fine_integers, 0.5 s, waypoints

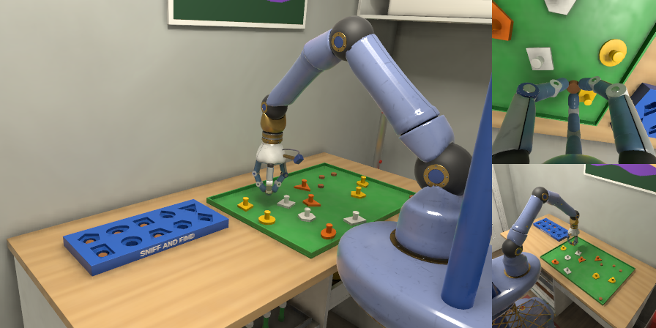R 556 -22 72, 0 -1 -100, 29 96 -1, 18, tips 0 -18 145, 15 8 145, -14 8 145. Base. Camera -253 854 553, 68 -66 -32, -68 -73 5
55580,-2243,7208,4519,31052,-108,1804,0,-1801,14528,1456,824,14523,-1437,772,14498,0,0,0

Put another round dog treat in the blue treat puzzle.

57488,10783,7217,4521,31064,-119,340,0,-1612,14456,1198,661,14335,-1149,613,14351,4,-23,0
